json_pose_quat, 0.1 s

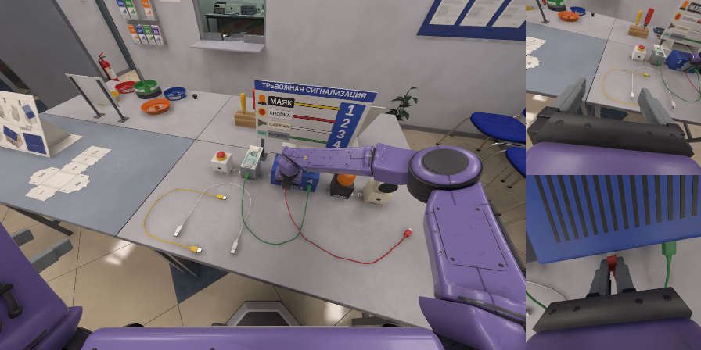R 580 -101 870, 24 -6 -97, -25 -97 0, 15. L 267 472 1081, 89 -18 -43, -20 -98 -1, 94. Base. Head 0 49. Camera 128 0 1458, 66 0 -75, 0 -100 0
{"right": {"position": [0.580, -0.101, 0.870], "rotation": [0.015, 0.984, -0.127, 0.123], "gripper": 0.015}, "left": {"position": [0.267, 0.472, 1.081], "rotation": [0.049, 0.840, -0.087, 0.533], "gripper": 0.094}, "base": [0.000, 0.000, 0.000], "head": [0.000, 0.851]}

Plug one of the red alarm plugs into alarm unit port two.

{"right": {"position": [0.587, -0.103, 0.870], "rotation": [0.015, 0.985, -0.122, 0.123], "gripper": 0.000}, "head": [0.001, 0.850]}
